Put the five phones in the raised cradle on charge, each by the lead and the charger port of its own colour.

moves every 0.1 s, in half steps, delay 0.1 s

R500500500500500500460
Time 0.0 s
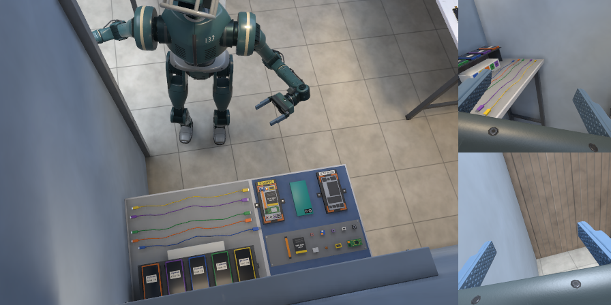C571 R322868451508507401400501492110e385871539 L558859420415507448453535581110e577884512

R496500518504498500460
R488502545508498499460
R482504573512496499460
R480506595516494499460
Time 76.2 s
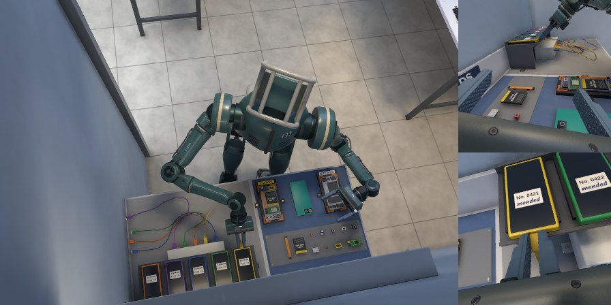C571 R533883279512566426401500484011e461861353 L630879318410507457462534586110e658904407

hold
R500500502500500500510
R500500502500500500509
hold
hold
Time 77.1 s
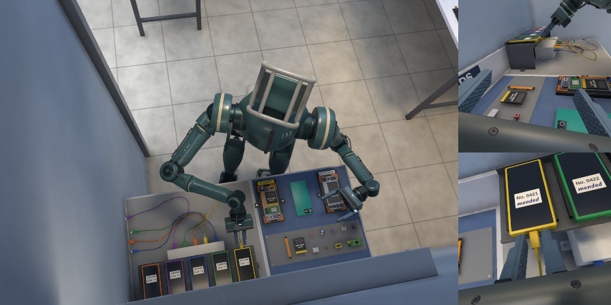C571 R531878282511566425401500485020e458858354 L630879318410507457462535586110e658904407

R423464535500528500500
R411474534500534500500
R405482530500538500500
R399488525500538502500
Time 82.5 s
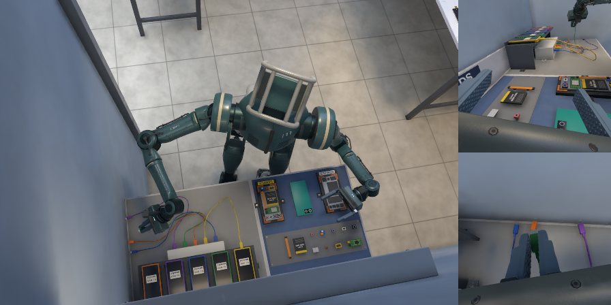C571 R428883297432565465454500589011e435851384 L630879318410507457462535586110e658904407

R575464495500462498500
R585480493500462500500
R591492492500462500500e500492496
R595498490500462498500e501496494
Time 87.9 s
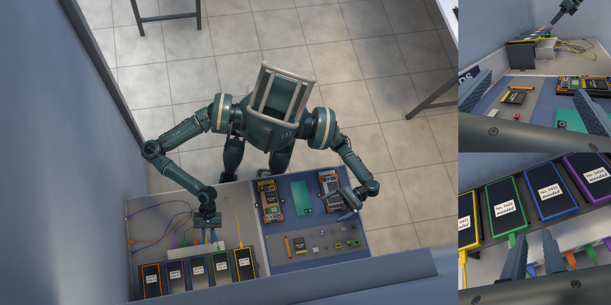C571 R492870283496564423400500506020e439848375 L630879318410507457462535586110e658905407

R396494501500538502500
R396498495500538500500
R394500493500538500500
R396502491500538502500e495490508
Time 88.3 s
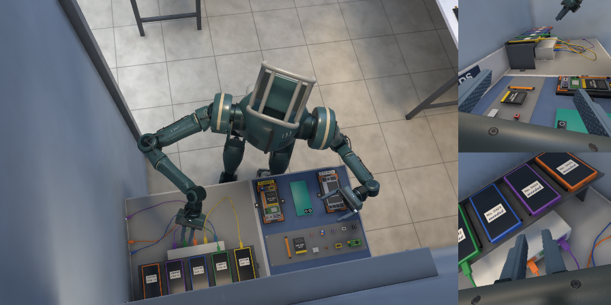C571 R469869283474564428406500534020e436848380 L630879318410507457462535586110e658905407

R396506491500538502500
R404516494500538500500
R412532496500538500500
R424548497500538502500
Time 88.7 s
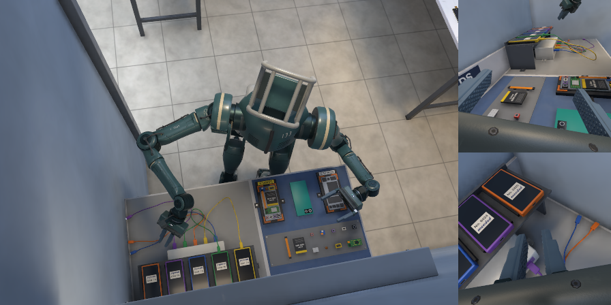C571 R447872281454564438420500560020e436848380 L630879318410507457462535586110e658905407

R434564500500538502500
R442578503500536502500
R446586503500536500500
R450588500500538500500
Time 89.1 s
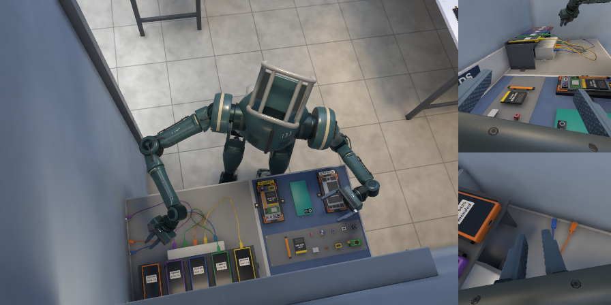C571 R433887281439564453439500580020e440854376 L630879318410507457462535586110e658905407

R454584496500536502500
R466566495500526502500
R476548494500518500500
R490524497498510500500
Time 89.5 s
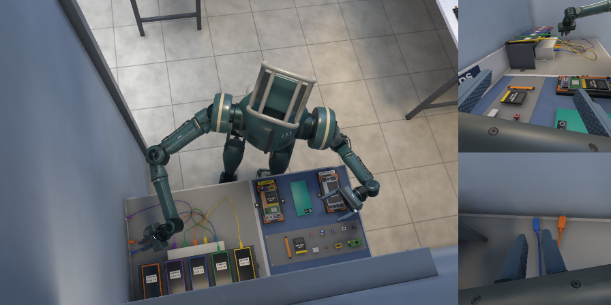C571 R423903280429563469460499592020e446860369 L630879318410507457462534586110e658905407

hold
R500498500
hold
R496500498
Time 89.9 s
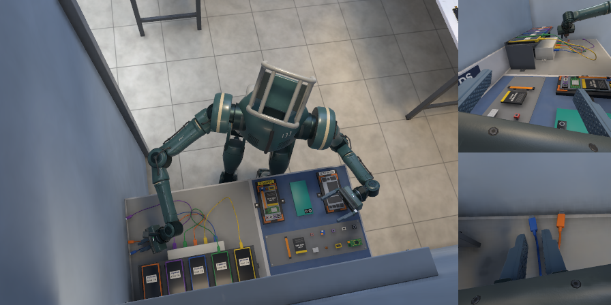C571 R423905280428563471462500593020e446860368 L630879318410507457462535586110e658905407

R483508490
R469516483
R464520481500498500500
R467522483
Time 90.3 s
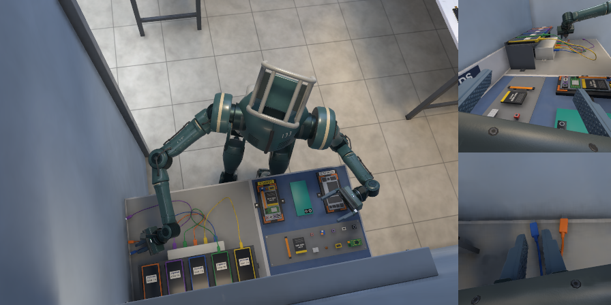C571 R419907278428563471462500593020e447861367 L630879318410507457462535586110e658905407

R475520490e507496489
R485520493e507494489
R488518495e505494490
R492518495
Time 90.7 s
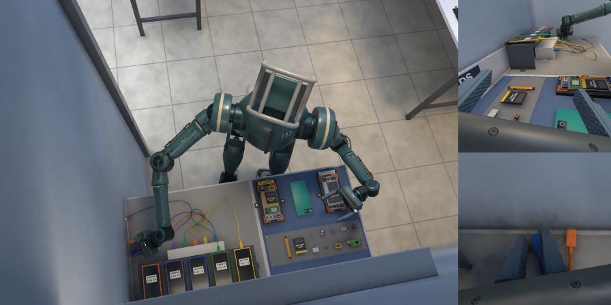C571 R413911275428563470462500592020e449861365 L630879318410507457462535586110e658904407

R494508497
hold
hold
R500502502502500500480
hold
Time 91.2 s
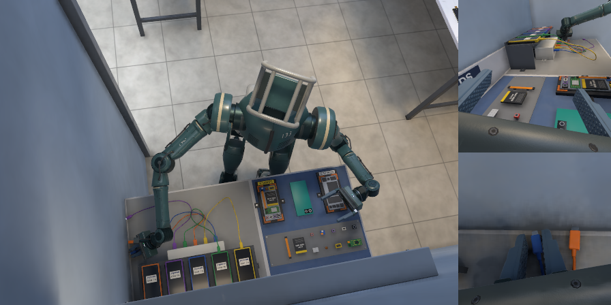C571 R412913274428563470461500592021e450860364 L630879318410507457462535586110e658905407

hold
hold
R498502500
hold
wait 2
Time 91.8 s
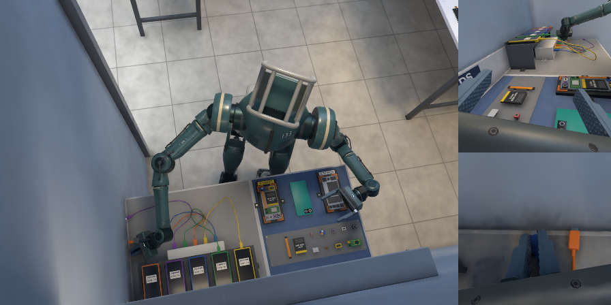C571 R412913275428563470461500592011e450860364 L630879318410507457462535586110e658905407

R506474503
R514442505500496500500
R523418510498486500500
R531412515500476498500
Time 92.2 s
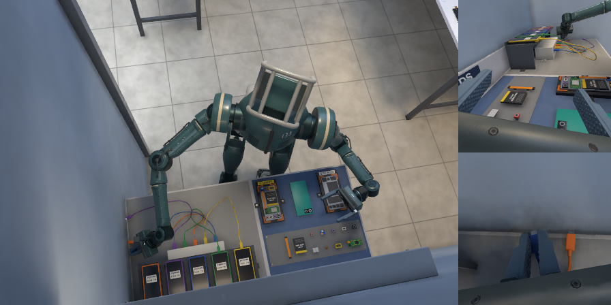C571 R414905275429563469459500591011e448858365 L630879318410507457462535586110e658905407

R536412519500468498500
R540418520500462500500
R547426518500460500500
R555434517500460500500
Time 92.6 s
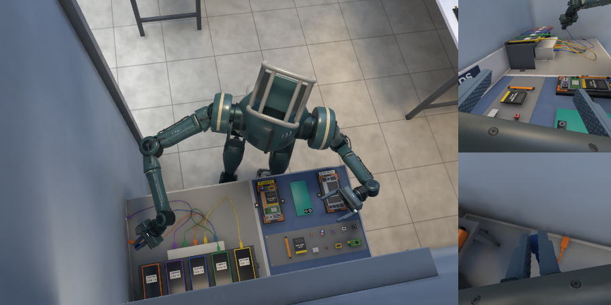C571 R423887280439563452438500578011e438851377 L630879318410507457462535586110e658905407

R565450514500462500500
R575466511500462500500
R585482510500460500500e490484525
R590494508500460498500
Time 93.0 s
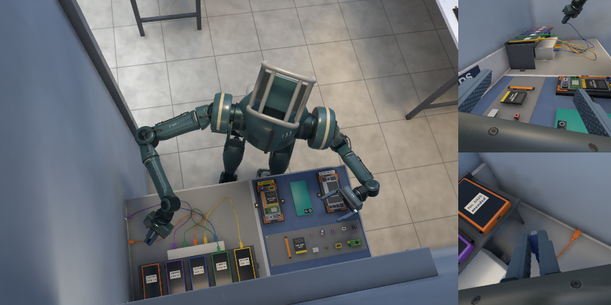C571 R438877283455563437418499557011e434846386 L630879318410507457462535586110e658905407

R596498506500462498500
R598502507500462500500
R598502507500460500500
R596500506500460498500
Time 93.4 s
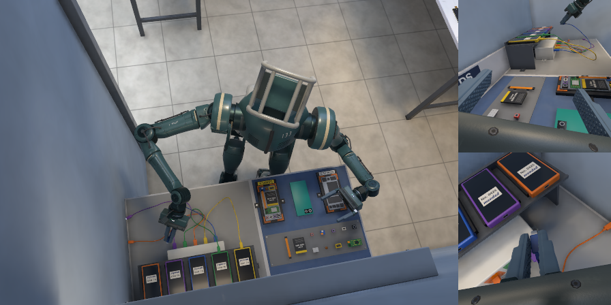C571 R461877285479563425404499527011e433845389 L630879318410507457462535586110e658905407

R594504500500462498500
R589510492500462500500
R571516474500464500500e511502471
R552522462500468498500
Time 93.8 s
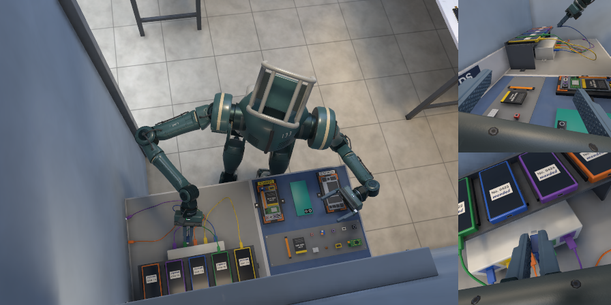C571 R480879283501563423400499498011e434847385 L630879318410507457462535586110e658905407

R530522460500476498500
R515520467500482500500
R506512480
hold
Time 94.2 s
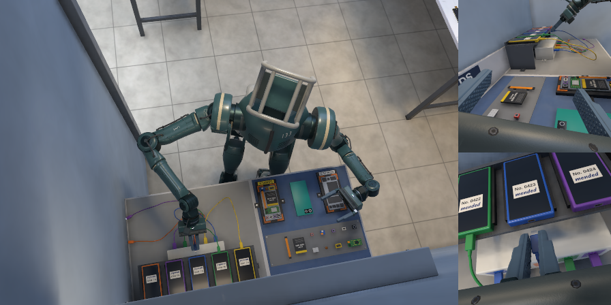C571 R485883276512563424401500485011e436848380 L630879318410507457462535586110e658905407

hold
hold
R501498492498500500500
R501496486498498500500
R503498486
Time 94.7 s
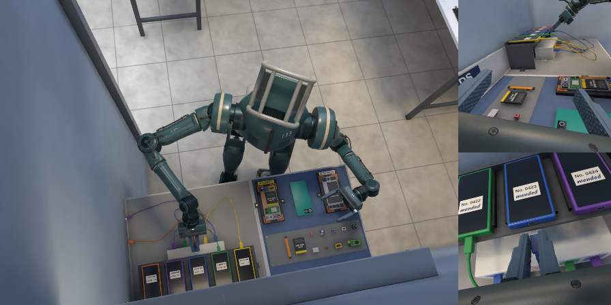C571 R485883275512563423401500485011e437848380 L630879318410507457462535586110e658905407

R503498488
R501500486
R501500486
hold
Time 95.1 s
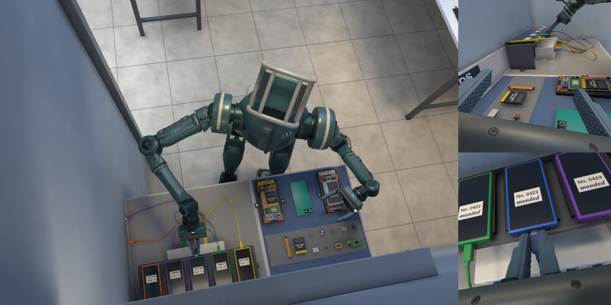C571 R485883272512563423401500484011e438848377 L630879318410507457462535586110e658905407

R501500494
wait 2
R501502488
R504502480
R504504476
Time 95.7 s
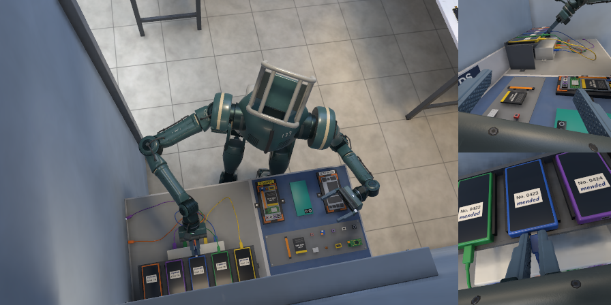C571 R485883271512563424401500484011e439849376 L630879318410507457462535586110e658905407

R502506474
R502506478
R502504480
R501502490
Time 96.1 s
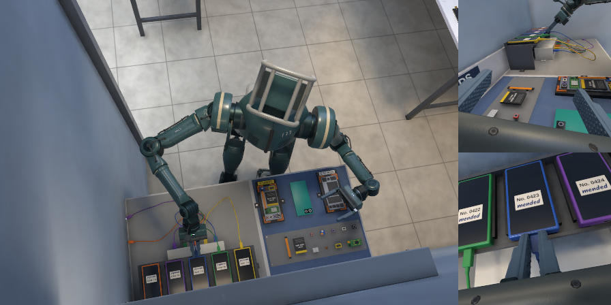C571 R486883270512564424401500484011e439849375 L630879318410507457462535586110e658905407

R498500502
R500498504
hold
hold
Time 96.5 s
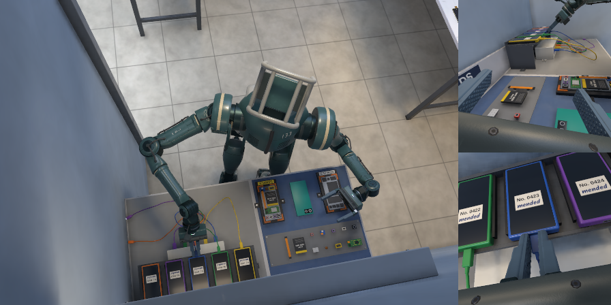C571 R486883271512563423401500484011e438849376 L630879318410507457462534586110e658905407

hold
R500500500500500500510
R500500500500500500509
hold
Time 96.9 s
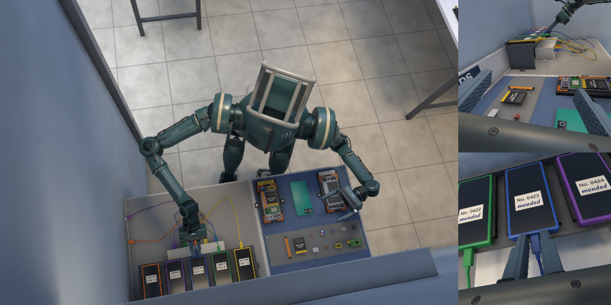C571 R486882271512563423401500484021e438849376 L630879318410507457462535586110e658905407

hold
R498496504
R495476514500502500500
R488454525500506500500
R469452533500518500500
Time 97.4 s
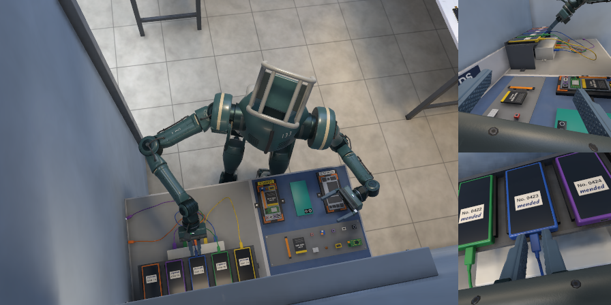C571 R485879273511563423401499485020e437847378 L630879318410507457462535586110e658905407

R453460536500528500500
R443470533500534500500
R437478529502538500500e490484521
R434486522502538500500e493484515
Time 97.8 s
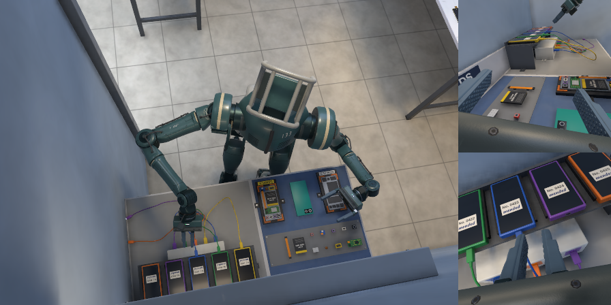C571 R476871280498563422400500503020e435845383 L630879318410507457462535586110e658905407

R430490516500538502500
R429496510500538502500
R427498506502538500500
R427502504502538500500
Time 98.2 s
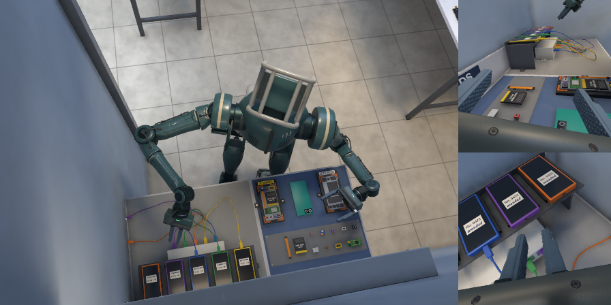C571 R459869283473563427406499535020e434843386 L630879318410507457462535586110e658905407

R427502504500540500500
R431504506500538500500
R433510506500538500500
R441522505500538500500
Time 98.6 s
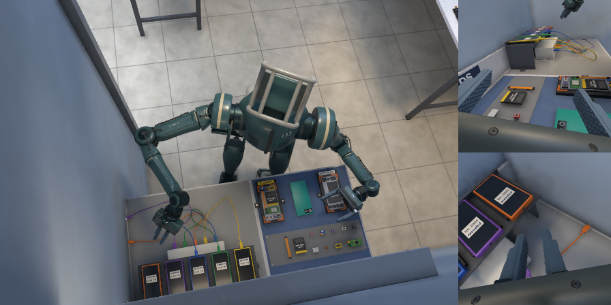C571 R443869284453563438420500560020e434844384 L630879318410507457462535586110e658905407

R449534506500538500500
R457546508500538502500
R465556509502538502500
R469562507502538500500e517514469
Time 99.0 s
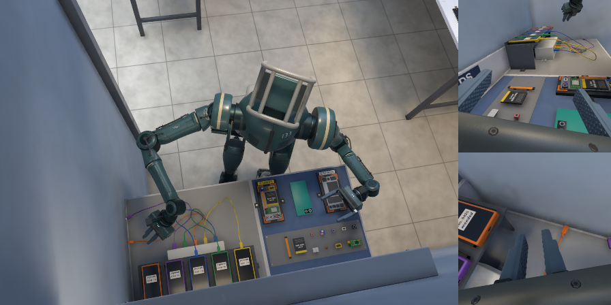C571 R433878286438563454441500581020e437847378 L630879318410507457462535586110e658905407

R469564507500538500500e519518470
R469564507500538500500
R471566507500538500500
R471564506500536500500
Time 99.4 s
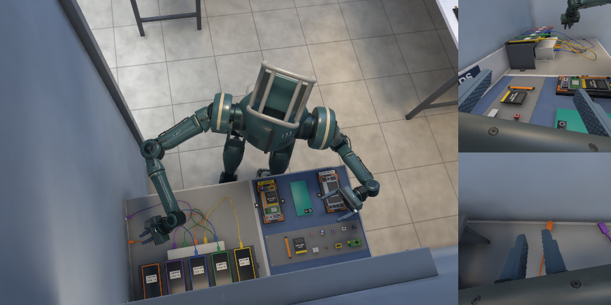C571 R426892287427564475467500594020e442852371 L630879318410507457462535586110e658905407

R474558504500534500500
R478546502500528500500
R486532501500518500500
R492516499500510500500
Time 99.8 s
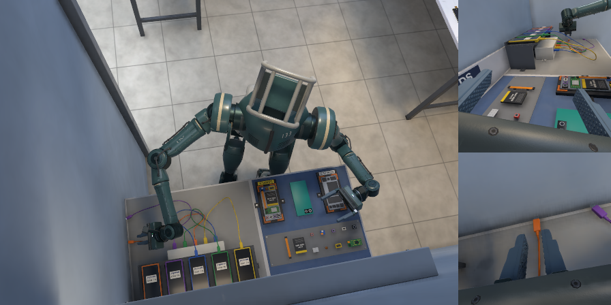C571 R420904288423564492489500599020e448857364 L630879318410507457462534586110e658905407

hold
hold
hold
hold
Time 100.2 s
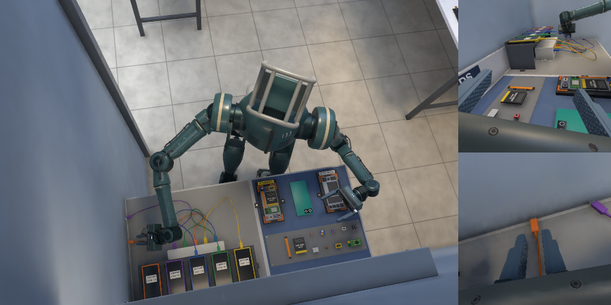C571 R420905288423564494492500600020e449857364 L630879318410507457462535586110e658905407

hold
R500500498
hold
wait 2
R476512498
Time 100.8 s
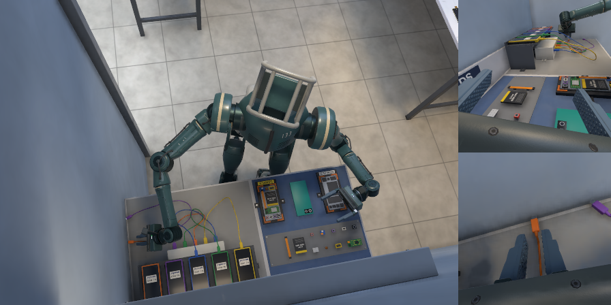C571 R420905287423564494492500600020e449857364 L630879318410507457462535586110e658905407

R452524496500502500500
R452530496
R468526497500502500500e507498495
R480526500e507498493
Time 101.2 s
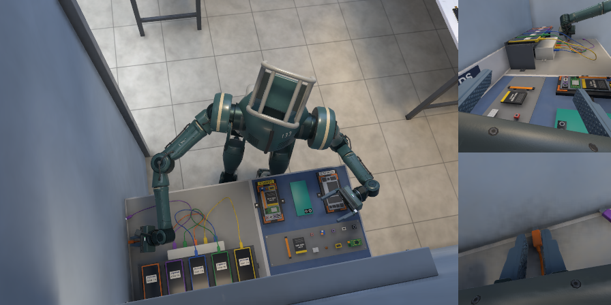C571 R411910287423564495493500600020e450859363 L630879318410507457462535586110e658905407

R486522499e507502495
R492514499e504504496
Re500498500
hold
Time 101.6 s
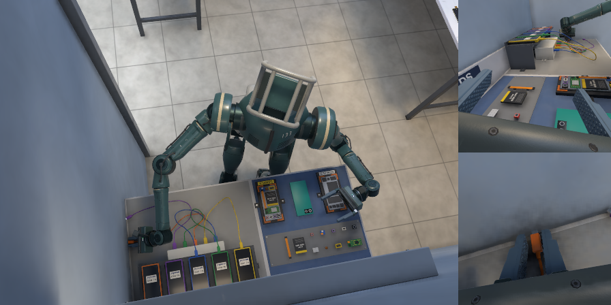C571 R409913286423564495494500600020e451858361 L630879318410507457462535586110e658904407

R498502500500500500480
hold
hold
hold
hold
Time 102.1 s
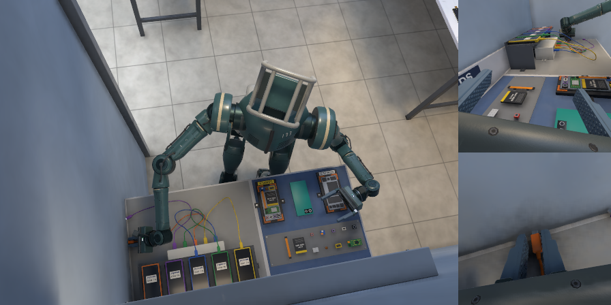C571 R409913286423564495494500600012e451858361 L630879318410507457462534586110e658904407

R500502502
hold
hold
R506474501
R512444501500496500500
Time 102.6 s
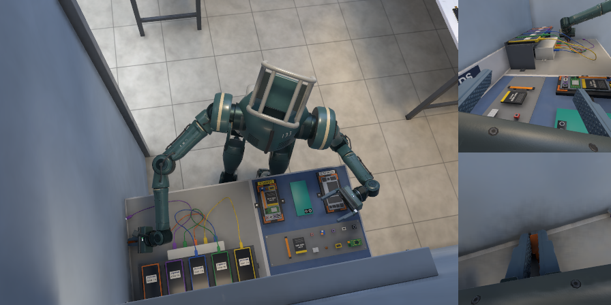C571 R409913286423564495494500600011e451858361 L630879318410507457462535586110e658904407

R514432499498484500500
R514438497500472500500
R514448497500466500500
R514456497500464500500
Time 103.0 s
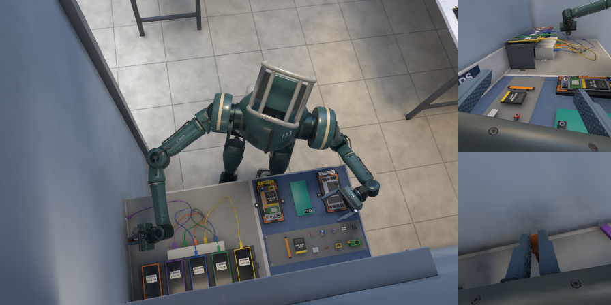C571 R412899286425564484479500598011e443851370 L630879318410507457462535586110e658904407

R512460497500462500500
R512460495500462500500
R514462495500464498500
R514462497500464498500
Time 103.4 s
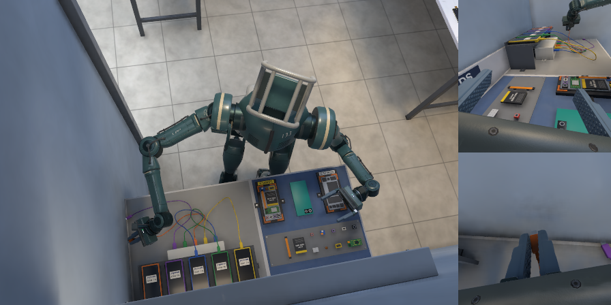C571 R415890286432564463453500588011e436847380 L630879318410507457462535586110e658904407

R512460497500462500500
R514460497500462500500
R516466495500462500500
R519472492500462500500
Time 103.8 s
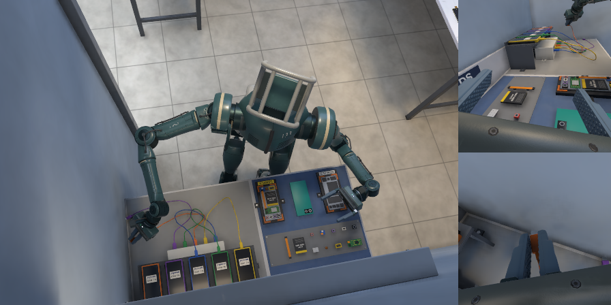C571 R418881285445564446430500571011e433844389 L630879318410507457462535586110e658904407

R521478488500462498500
R525486484500462498500
R530496479500462500500
R532502477498462500500
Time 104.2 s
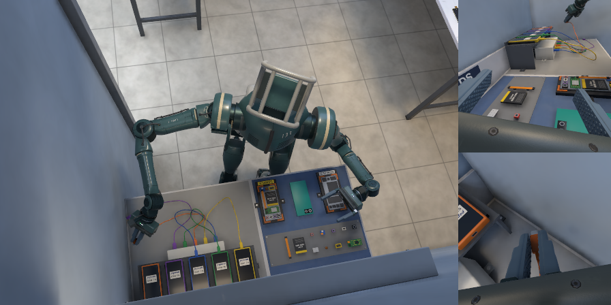C571 R424877282463564433412500548011e431842393 L630879318410507457462535586110e658904407

R534506475498464498500
R534506475500464500500
R537508473500462500500e503498488
R534508475500462500500e503498484
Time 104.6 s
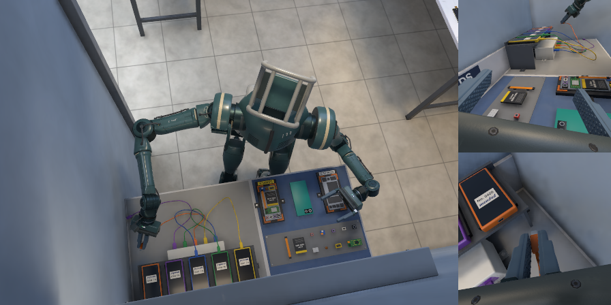C571 R431878277483564425402500522011e432843392 L630879318410507457462535586110e658904407

R526508478500468500500e503498486
R518508479500472500500
R512508479500474500500
R508512479500476500500
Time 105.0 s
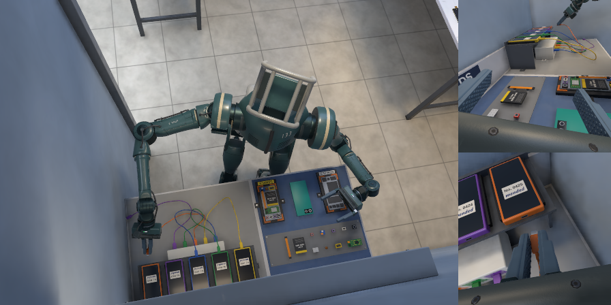C571 R436880272501564423400500498011e433843388 L630879318410507457462535586110e658904407

R506512480500480500500
R503510486500484500500
R503504492500490500500
hold
